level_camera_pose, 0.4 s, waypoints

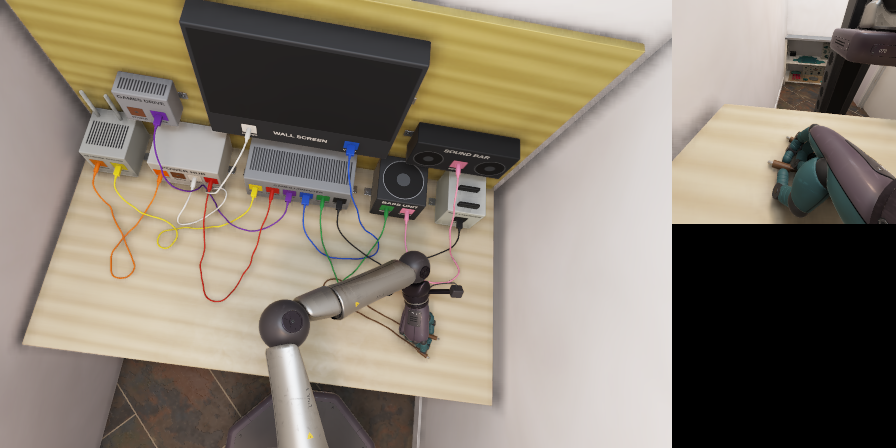R 373 1161 86, 52 84 -17, -32 0 -95, 1, tips 18 35 107, 18 59 108, 7 43 74, -10 40 66, -21 39 59. Base. Camera 1158, 10 94 32, 99 -11 0
R593790271552584483468500405001t500500500i500500500m500500500r500500500l500500500 B500500500

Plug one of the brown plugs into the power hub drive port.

R593791271552584483468500405000t502514491i504484490m500500497r500500497l500500497
